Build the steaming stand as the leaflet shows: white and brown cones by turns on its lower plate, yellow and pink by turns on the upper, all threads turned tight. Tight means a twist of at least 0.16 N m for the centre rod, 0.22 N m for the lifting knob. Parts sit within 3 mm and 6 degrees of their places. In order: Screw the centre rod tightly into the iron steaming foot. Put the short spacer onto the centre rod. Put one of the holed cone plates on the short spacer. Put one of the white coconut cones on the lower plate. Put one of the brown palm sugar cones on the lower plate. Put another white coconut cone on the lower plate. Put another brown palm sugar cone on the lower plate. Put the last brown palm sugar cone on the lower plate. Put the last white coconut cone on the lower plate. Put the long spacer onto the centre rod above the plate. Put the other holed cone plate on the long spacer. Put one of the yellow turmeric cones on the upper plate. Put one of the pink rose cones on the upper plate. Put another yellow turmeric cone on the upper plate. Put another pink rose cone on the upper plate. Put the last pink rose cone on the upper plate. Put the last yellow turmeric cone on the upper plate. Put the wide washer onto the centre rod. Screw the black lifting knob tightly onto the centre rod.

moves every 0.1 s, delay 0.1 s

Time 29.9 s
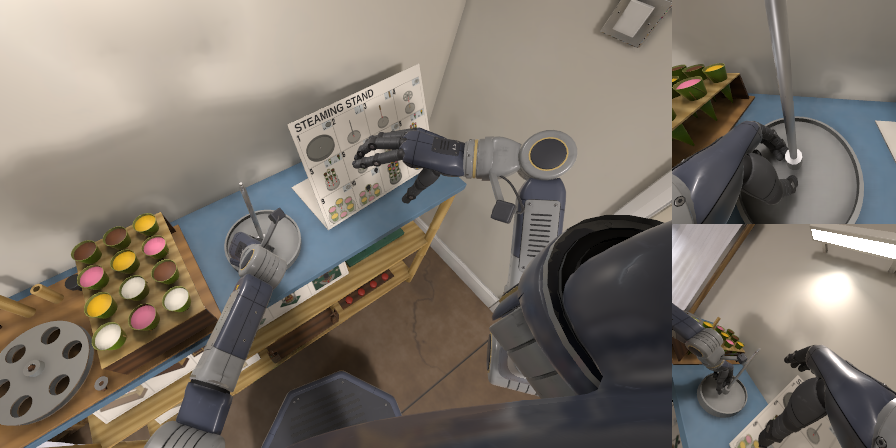C557 R522604342445582518422443525096t515488623i521606624m504606625r487607622l472604602e572627272 L455675349521587544592498460033t515475624i522425626m506429625r490460566l479460559e450631238

L477499520i502506499
L475500499i501501499
L487498481i499500500
L485499477t497491499i499499500
L482500479t496489499
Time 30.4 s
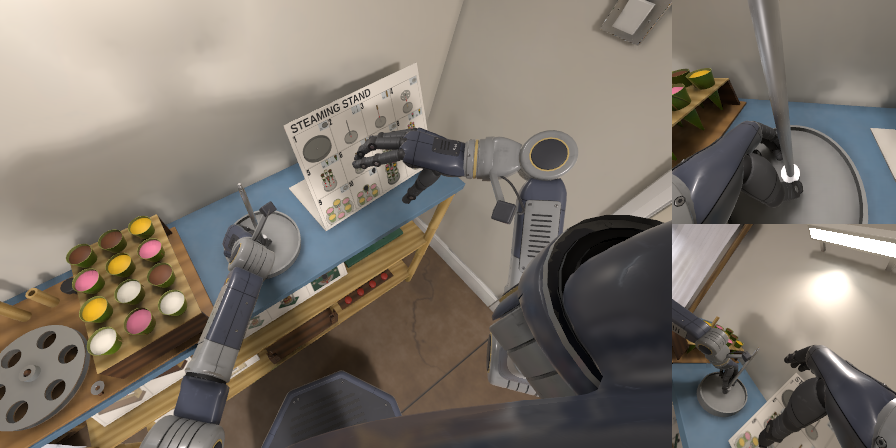C557 R522605341445582517422442525096t515488623i521606624m504606625r487607622l472604602e571627270 L448675350523587544590498457039t518484625i524430625m506430625r490460566l479460559e448630239

L503500478t497489498
L527500478t499497499
L521499498t500501500
L502499519t501503501
L494499520
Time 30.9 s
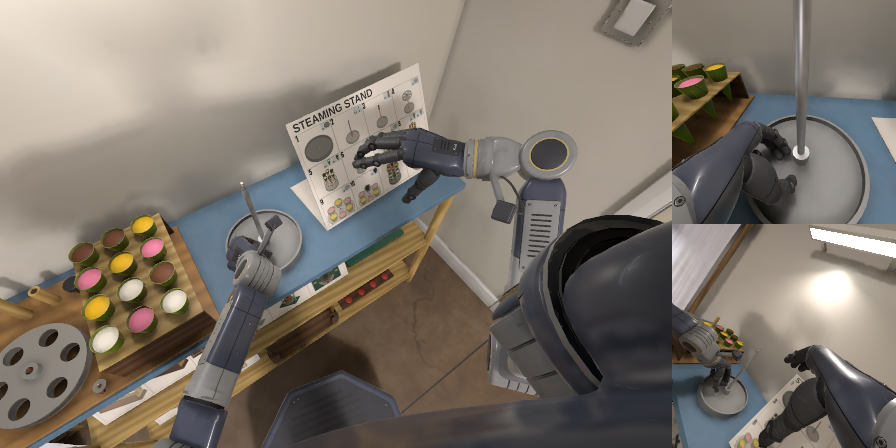C557 R522605341445582517422443525096t515488623i521606624m504606625r487607622l472604602e571627271 L452675345523587544591498458029t514474624i524430625m506430625r490460566l479460559e448631232

L496500509
hold
hold
hold
hold
